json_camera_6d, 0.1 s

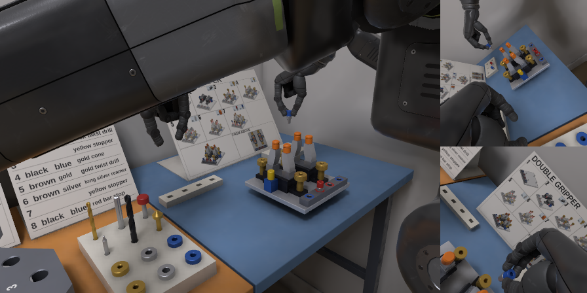R 179 -93 827, 4 93 36, -82 -17 54, 6, tips 15 35 124, 24 56 125, 6 55 126, -10 42 56, -22 42 51. L -88 -19 553, 4 93 35, -73 27 -63, 14, tips 15 -26 124, 15 -67 126, 6 -43 74, -10 -40 66, -21 -39 59. Base. Camera 425, -4 -93 -36
{"right": {"position": [0.179, -0.093, 0.827], "rotation": [-0.568, 0.323, -0.757, -0.822, -0.172, 0.543], "gripper": 0.006, "thumb": [0.015, 0.035, 0.124], "index": [0.024, 0.056, 0.125], "middle": [0.006, 0.055, 0.126], "ring": [-0.010, 0.042, 0.056], "little": [-0.022, 0.042, 0.051]}, "left": {"position": [-0.088, -0.019, 0.553], "rotation": [0.681, 0.233, -0.694, -0.732, 0.269, -0.627], "gripper": 0.014, "thumb": [0.015, -0.026, 0.124], "index": [0.015, -0.067, 0.126], "middle": [0.006, -0.043, 0.074], "ring": [-0.010, -0.040, 0.066], "little": [-0.021, -0.039, 0.059]}, "base": [0.000, 0.000, 0.000]}

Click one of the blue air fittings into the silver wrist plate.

{"right": {"position": [0.183, -0.074, 0.759], "rotation": [-0.420, 0.340, -0.841, -0.906, -0.107, 0.409], "gripper": 0.000, "thumb": [0.016, 0.052, 0.118], "index": [0.022, 0.047, 0.122], "middle": [0.006, 0.046, 0.121], "ring": [-0.010, 0.043, 0.056], "little": [-0.021, 0.042, 0.051]}, "left": {"position": [-0.088, -0.019, 0.553], "rotation": [0.681, 0.234, -0.695, -0.732, 0.269, -0.626], "gripper": 0.014, "thumb": [0.015, -0.026, 0.124], "index": [0.014, -0.066, 0.126], "middle": [0.006, -0.043, 0.074], "ring": [-0.010, -0.040, 0.066], "little": [-0.021, -0.039, 0.059]}, "base": [0.000, 0.000, 0.000]}
